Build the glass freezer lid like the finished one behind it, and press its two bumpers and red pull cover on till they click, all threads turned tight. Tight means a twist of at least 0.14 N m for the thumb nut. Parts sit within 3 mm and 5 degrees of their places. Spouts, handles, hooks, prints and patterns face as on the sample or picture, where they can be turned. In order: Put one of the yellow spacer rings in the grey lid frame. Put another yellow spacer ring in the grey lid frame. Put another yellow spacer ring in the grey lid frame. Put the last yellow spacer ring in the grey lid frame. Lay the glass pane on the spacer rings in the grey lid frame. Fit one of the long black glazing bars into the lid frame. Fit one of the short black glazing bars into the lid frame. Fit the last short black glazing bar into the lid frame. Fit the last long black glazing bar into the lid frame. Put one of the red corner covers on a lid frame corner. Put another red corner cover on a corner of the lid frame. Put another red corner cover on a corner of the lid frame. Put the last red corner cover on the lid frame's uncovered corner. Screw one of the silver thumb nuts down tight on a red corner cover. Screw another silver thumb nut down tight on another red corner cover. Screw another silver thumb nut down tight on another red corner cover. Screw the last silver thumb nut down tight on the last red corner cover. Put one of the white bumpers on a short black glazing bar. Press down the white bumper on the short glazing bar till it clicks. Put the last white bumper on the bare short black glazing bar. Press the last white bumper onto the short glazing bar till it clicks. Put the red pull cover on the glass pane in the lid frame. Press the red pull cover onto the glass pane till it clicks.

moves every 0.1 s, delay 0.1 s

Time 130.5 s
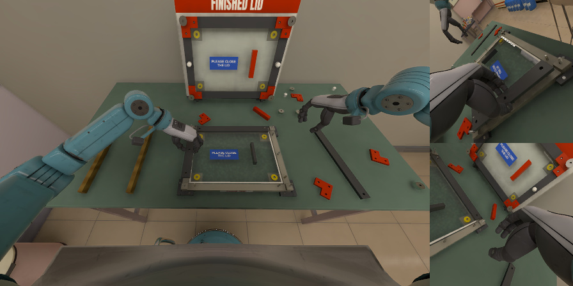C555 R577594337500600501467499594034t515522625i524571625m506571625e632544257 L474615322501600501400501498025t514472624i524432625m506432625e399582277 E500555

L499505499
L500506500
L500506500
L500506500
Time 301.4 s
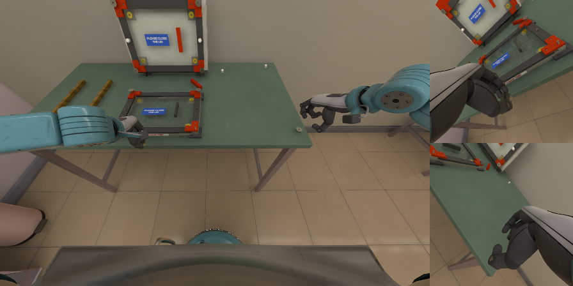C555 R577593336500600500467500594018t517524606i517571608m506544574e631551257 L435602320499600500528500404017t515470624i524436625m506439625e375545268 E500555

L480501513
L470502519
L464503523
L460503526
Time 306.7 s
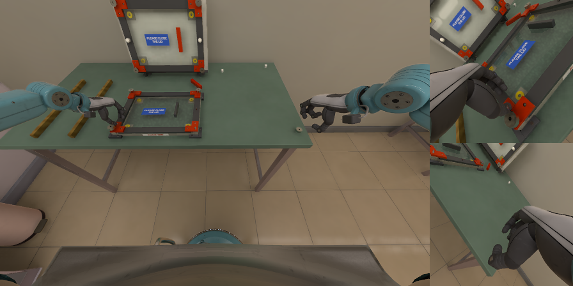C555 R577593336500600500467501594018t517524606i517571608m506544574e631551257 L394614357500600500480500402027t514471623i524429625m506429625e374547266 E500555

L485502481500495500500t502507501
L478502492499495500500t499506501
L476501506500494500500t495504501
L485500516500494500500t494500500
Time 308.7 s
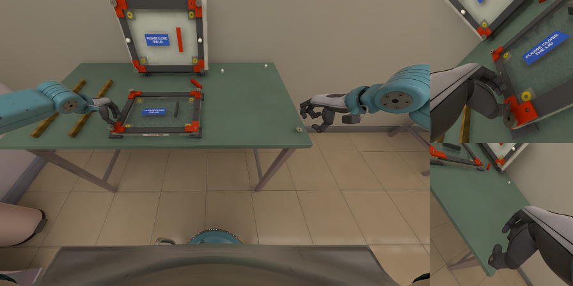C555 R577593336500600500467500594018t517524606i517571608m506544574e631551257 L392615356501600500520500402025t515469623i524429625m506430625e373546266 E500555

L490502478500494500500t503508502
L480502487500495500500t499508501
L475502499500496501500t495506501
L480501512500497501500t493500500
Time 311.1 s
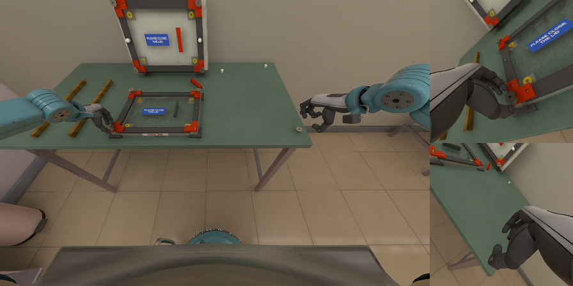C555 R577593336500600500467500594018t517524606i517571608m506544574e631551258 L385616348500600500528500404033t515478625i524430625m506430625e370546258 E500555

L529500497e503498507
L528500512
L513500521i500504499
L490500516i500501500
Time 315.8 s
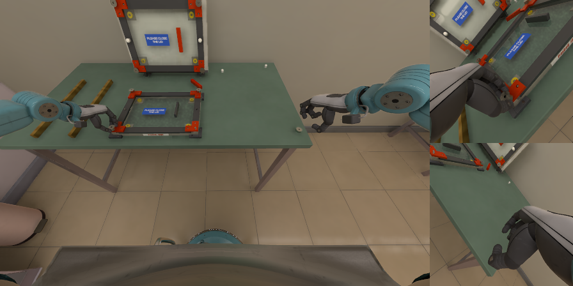C555 R577593336500600500467500594018t517524606i517571608m506544574e631551258 L389616349500600500473500404016t519470624i524437626m506441624e370546259 E500555

L501501498500530500500m499507497
L501501499499528500500t496478491
L502501499499521500500t494479492
L502501499500515500500
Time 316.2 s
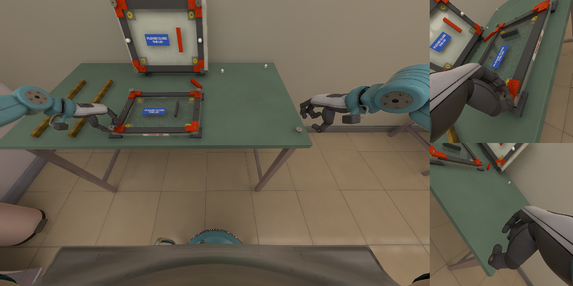C555 R577593336500600500467500594018t517524606i517571608m506544574e631551258 L389616349500600500438500421014t521469624i525437626m505443624e373549264 E500555

L501501498500512500500
L501501498499511501500t491479492m501505498
L501501499499510501500e505499509
L500500500500500500500
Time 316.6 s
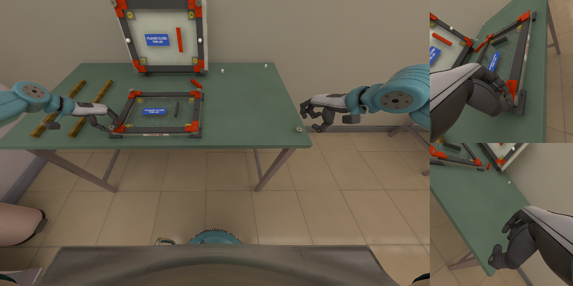C555 R577593336500600500467500594018t517524606i517571608m506544574e631551257 L389616349501600500428501431014t521468623i525437625m505443624e374550266 E500555

hold
Lt490479491
hold
hold
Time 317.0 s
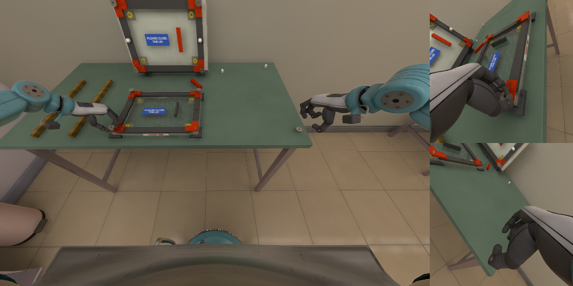C555 R577593336500600500467500594018t517524606i517571608m506544574e631551257 L389615349501600501428501430014t519469623i526437625m505442624e374549266 E500555

Lt490478492
Rt500499503i500502504m500500502
Rt501492511i500511513m499502516
Rt502480517i502523516m498515536
Rt499470514i506529511m499547546
Rt499474506i505522503m501558532
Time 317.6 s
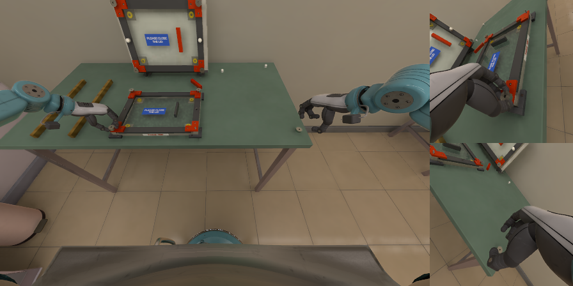C555 R577593336500600500467500594046t518510621i517590624m505551603e631551258 L389615349501600500428501430014t518469624i526437625m505442624e374549266 E500555

Rt497484499i505510499m502541513 Lt490478491
Rm502522500
hold
hold
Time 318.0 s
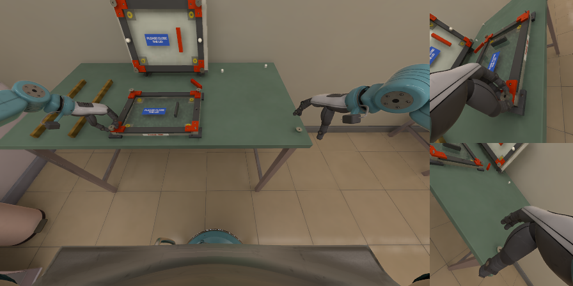C555 R577593336500600500467500594096t516489623i523605624m506602626e631551258 L389615349501600500428501430014t518469624i526437625m505442624e374549266 E500555

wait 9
Lt494488496i497509497m501503499
Lt499499500i500501500m500501500
Lt500501500i500499500m500499500
Lt500501500i500499500m500498500
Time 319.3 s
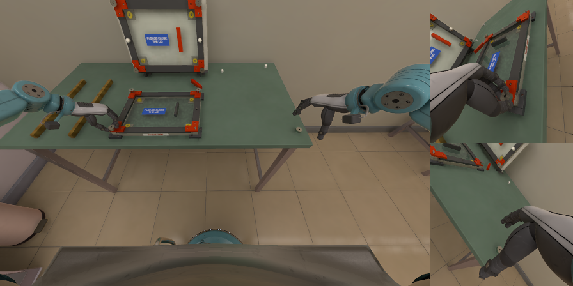C555 R577593336500600500467500594096t515488623i524605624m507606625e631551258 L389615349501600501428501430017t517471624i526435626m505442625e374549266 E500555

L501500499t500501500i500499500m500497500
Lt500502500i500498500m500497500
Lt499505500i499495499m500491500
Lt498505500m501490500
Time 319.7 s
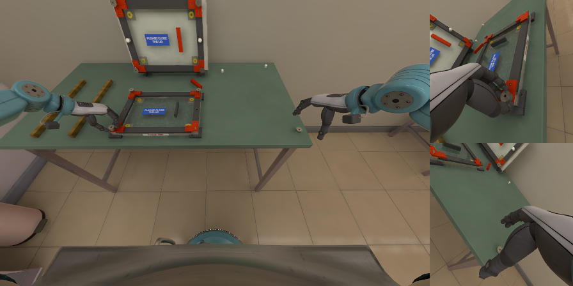C555 R577593336500600500467500594096t515488623i524605624m507606625e631551257 L389615349501600500428501431022t518473624i526433626m505438625e374549266 E500555

Lt498502500i499497500m501491500
Li499500500m501497500
R503503504t500511501i500491501m500494500 L500495500500498500500m500501500
R509508512t500516501i500485501m500488500 L501485499500496500500m500502501
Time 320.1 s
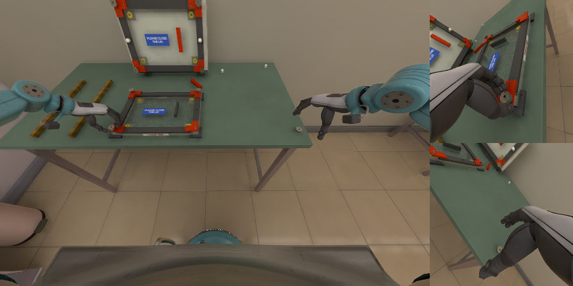C555 R577593337500600500467500594096t515488623i524605624m507606625e631551258 L389615349501600500428501431031t516476624i524430625m506429625e374549266 E500555

R515514521500501500500t500516501i500486500m500487500 L506475496500493500500
R520519529500502500500t500514500i500488500m500487500 L515471491500488500500
R523523533500502500500t500513500i500487500m500487500 L524473486500485500500
R522528532500502500500t500512500i500487500m500488500 L531477482500483500500
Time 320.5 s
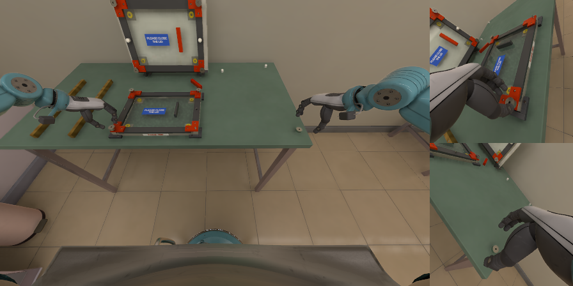C555 R584599347500600499468501595065t515508624i523586625m507589625e628556263 L393605346500600500438500422030t516476624i524430625m506431626e370543258 E500555

R518531527501502500500t500511500i500488500m500488500 L534481480500483500500
R512533518501502500500t500509500i500495500m500488500 L535484479500483499500
R507530509t500502500i500496500m500495500 L533485481500484499500
R503525503t500502500i500497500m500495500 L530487483500485499500
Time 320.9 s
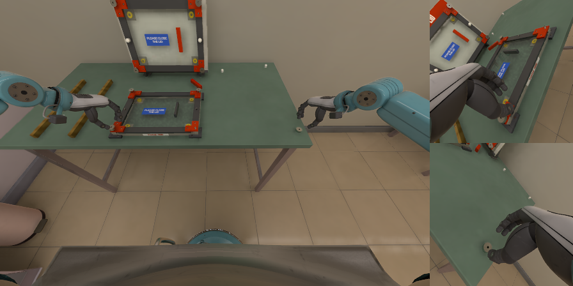C555 R590612356499600499471501596038t515521624i523574625m507574625e624562267 L407598338500600501459500409030t516476624i524430625m506431626e367541251 E500555

R501517501t500499500i500499500m499500500 L525489486500489499500
Rt500505500i500498500m500497500 L519492489500494499500
Rt500502500i500499500m500499500 L512495493
R500500500t500504500i500497500m500497500 L506498496
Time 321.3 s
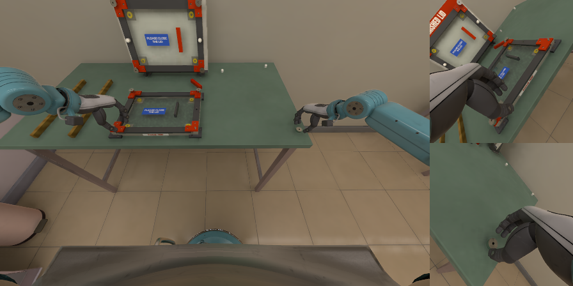C555 R591618357500600500471500596034t515523624i523571625m506572625e623564267 L417593333500600501471501404030t516476624i524430625m506431626e367540251 E500555

Rt500499500i501500500m500499500 L502499499
Rt500499500
Ri500501500m500501500
hold
R500502501
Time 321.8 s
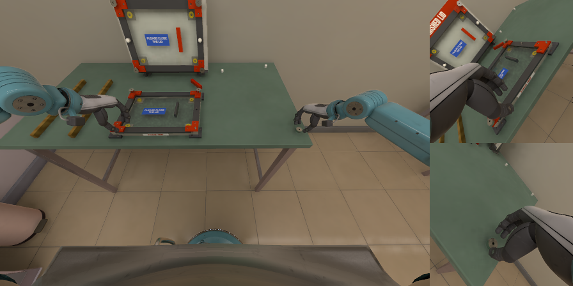C555 R591618357500600500471500596033t515523624i524571625m506571625e623564267 L418593332500600501471501404030t516476624i524430625m506431626e367540251 E500555

R501505502
R501509501
R501511500
R500510500
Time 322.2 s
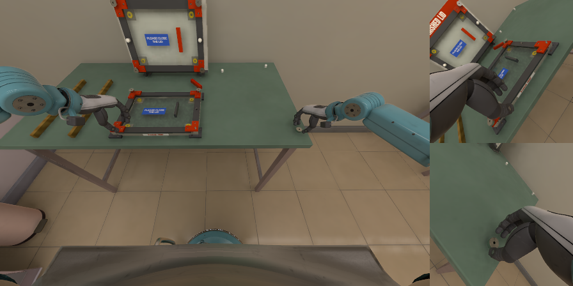C555 R591621357500600500471500596033t515523624i524571625m506571625e623565267 L418593332500600501471501404030t516476624i524430625m506431626e367540251 E500555

R499506500t500502500i500498500m500498500
R500503500t500504500i500496500m500496500
R500502500t500504500i500496500m500496500
Rt500504500i500496500m500496500
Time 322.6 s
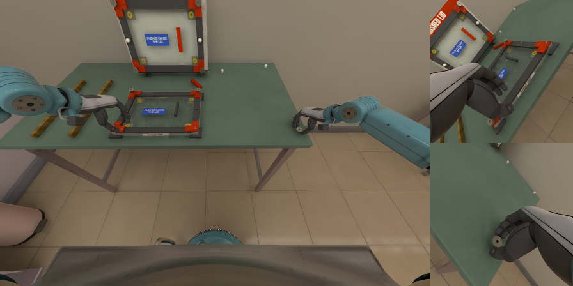C555 R591623357500600500471500596027t515526624i524567625m506568625e622566267 L418593332500600501471501404030t516476624i524430625m506431626e367540251 E500555

Rt500504500i500496500m500496500
Ri500496500m500496500
Rt500504500i500495500m500495500
Rt500499500i500501500m500495500
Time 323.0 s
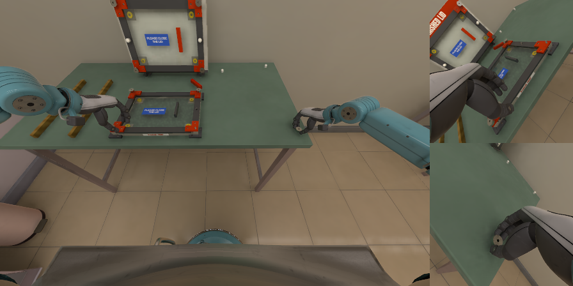C555 R591623357500600500471500596020t515528624i524564626m506563625e622566267 L418593332500600501471501404030t516476624i524430625m506431626e367540251 E500555

Rt500504499i500499499m500499499
Rt501510497i499496498m500498498
R500495500t501509498i499496499m500499499
R500482500m500498499
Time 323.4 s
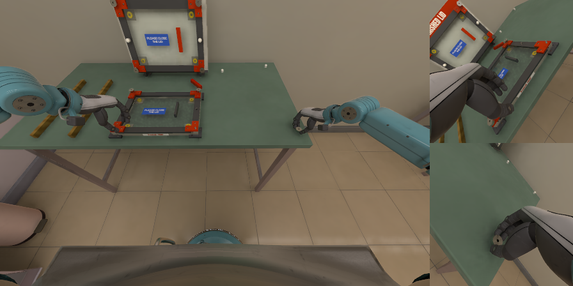C555 R591623357500600500471500596019t515529624i524564625m506563625e622565267 L418593332500600501471501404030t516476624i524430625m506431626e367540251 E500555

R496469500500498500500t500508498i499496499m500497499
R487461500500493500500t500508498i499494499m500496499
R474463499500489500500t500509498e499488509
R461476498500487500500t501509498
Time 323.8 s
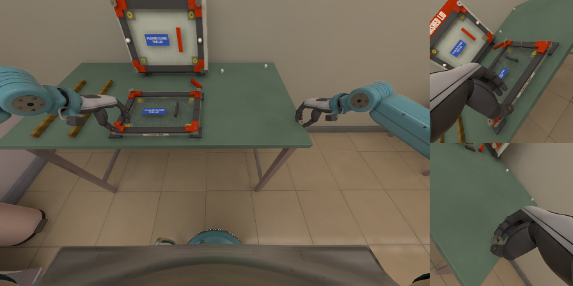C555 R585609357500600500463500593018t515530624i523563625m507563625e623561269 L418593332500600501471501404030t516476624i524430625m506431626e367540251 E500555

R451489498500486500500
R447497499500485500500
R446499499500485500500t501510497m500496498
R446500498499486500500
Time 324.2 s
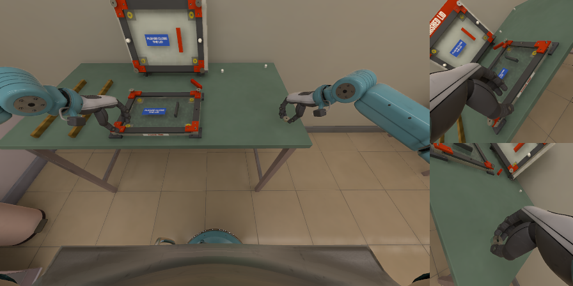C555 R567606356500600500446500584018t515530624i523563626m507563625e619563274 L418593332500600500471501404030t516476624i524430625m506431626e367540251 E500555

R447500498500486501500
R447500498500486501500i500494498m499495498
R447500498500486500500t501511497e475504523
R447500498500486500500e473502524
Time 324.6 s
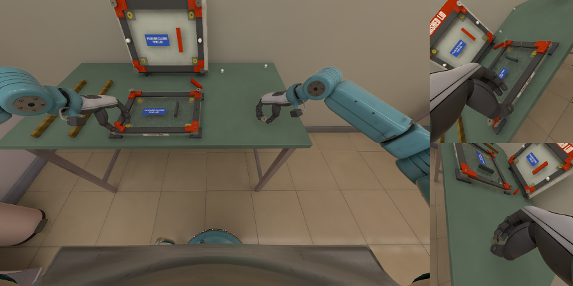C555 R541606355500600500428500570018t515530624i524563625m506562625e607567286 L418593332500600501471501404030t516476624i524430625m506431626e367540251 E500555

R447500498500486500500i499494498
R447501498500486500500
R447500499500486501500
R447500498500486501500t502512497i499493498
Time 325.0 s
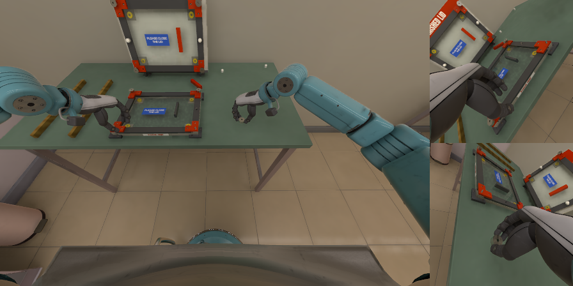C555 R522606353500600500417501556018t515530624i524563625m506562625e597568293 L418593332500600501471501404030t516476624i524430625m506431626e367540251 E500555

R447499498500486500500
R447500498500486500500
R448500499500486500500
R448500498500486501500
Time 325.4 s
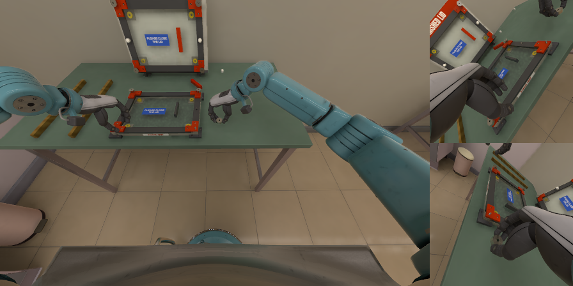C555 R499606352500600499407501537017t515530624i525563625m506562625e580568300 L418593332500600501471501404030t516476624i524430625m506431626e367540251 E500555

R451502498501488501500
R457505498501493500500
R468509499500497500500
R481513500
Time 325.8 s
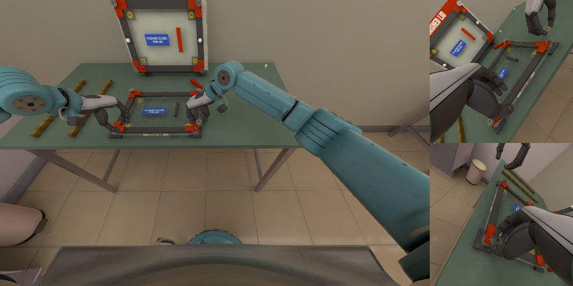C555 R479608351500600499403501523017t515530624i525563625m506562625e558566304 L418593332500600501471501404030t516476624i524430625m506431626e367540251 E500555

R492513500
hold
R500502500
hold
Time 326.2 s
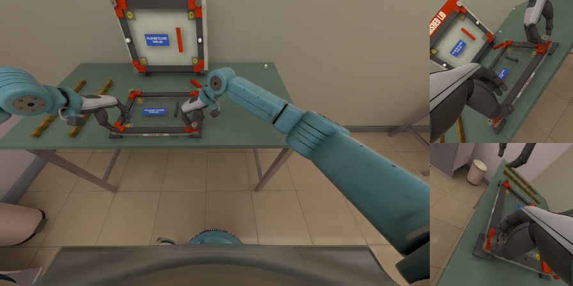C555 R476612351500600499403500523017t515530624i525563625m506562625e555568303 L418593332500600501471501404030t516476624i524430625m506431626e367540251 E500555

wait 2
R501500501
R502501501
R502503501
R501505501
R500506500e500499501
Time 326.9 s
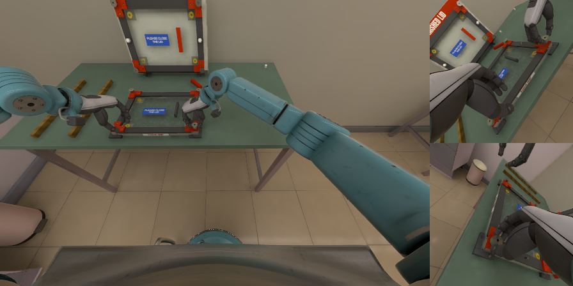C555 R477613351500600499403500523017t515530624i525563625m506562625e555568303 L418593332500600501471501404030t516476624i524430625m506431626e367540251 E500555

R499506500
R500505500
R500505500
R500507500
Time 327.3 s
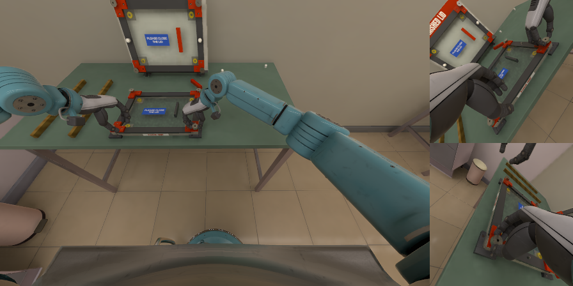C555 R477614352500600499403500523017t515530624i524563625m506562625e555568303 L418593332500600501471501404030t516476624i524430625m506431626e367540251 E500555

R500500500
hold
hold
hold
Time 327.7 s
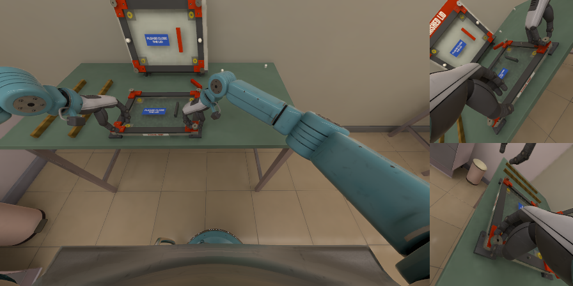C555 R477614351500600499403500523017t515530624i525563625m506562625e555568303 L418593332500600501471501404030t516476624i524430625m506431626e367540251 E500555

hold
hold
R500500499501511500500
R500501499501523500500
R500501499500532500500
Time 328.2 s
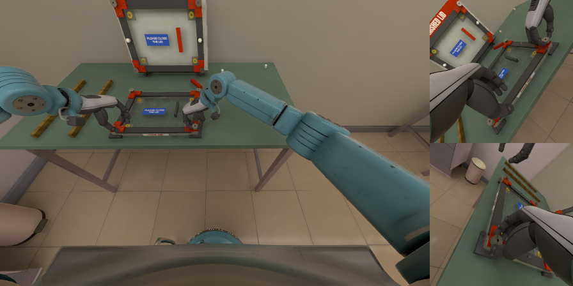C555 R477614351500600500406500533017t515530624i525563625m506562625e558569302 L418593332500600501471501404030t516476624i524430625m506431626e367540251 E500555

R500501499500534500500t501509498i498494498m500497499
R500500499500523500500t500503500i499498500m500499500
Rt500499500i500501500m500501500
R500501500499502500500t501499500i501501500m500501500
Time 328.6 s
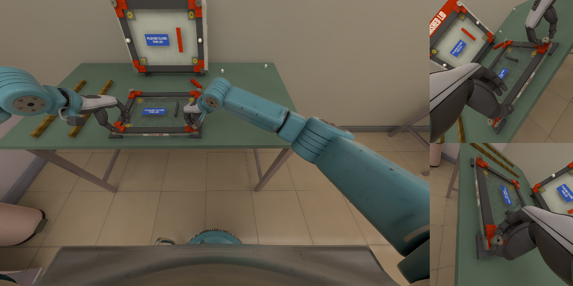C555 R477614351500600500424500566019t514529624i524564625m506563625e560571302 L418593332500600501471501404030t516476624i524430625m506431626e367540251 E500555

Rt501498500i500501500m500501500
Ri500501500
R498500500t500498500i500502500m500502500
R487500499501500500500t500496500i500505500m500506500
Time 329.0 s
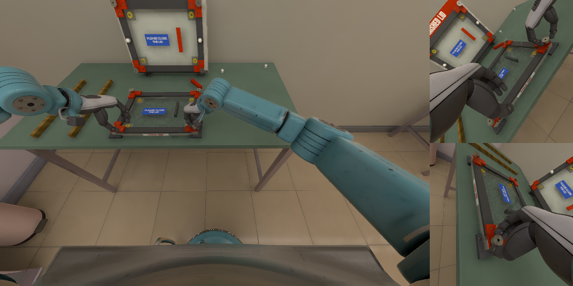C555 R477615351500600499425500566022t515527624i524565625m506564625e559571302 L418593332500600501471501404030t516476624i524430625m506431626e367540251 E500555

R476499501
R475499508t501498500
R483500517i499501500e476486504
R498501521t499502499m501501500e489483506
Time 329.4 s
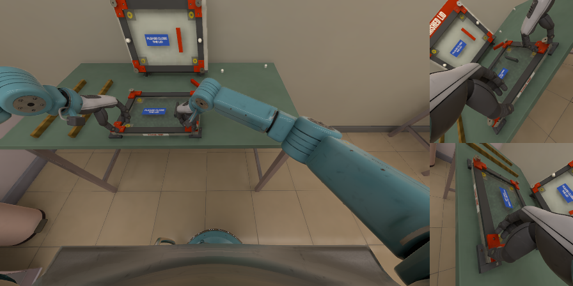C555 R469615352500600500425500566034t516521625i524570625m506570625e552570302 L418593332500600501471501404030t516476624i524430625m506431626e367540251 E500555

R511500519t498502499e502485506
R521500509500499499500t496501500e517490505
R525501498500498499500t495497501e527497503
R517503485500496500500t496493501
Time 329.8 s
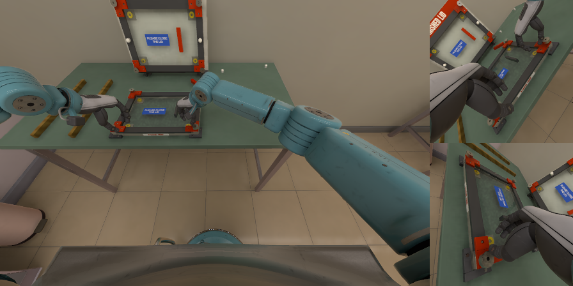C555 R472614359500600501425500566024t516531623i524570625m507571625e554563304 L418593332500600501471501404030t516476624i524430625m506431626e367540251 E500555

R505503476500495500500t499490502
R490502478499494500500t501491501
R480501486499494500500t505496501
R478501500499494500500t505500500
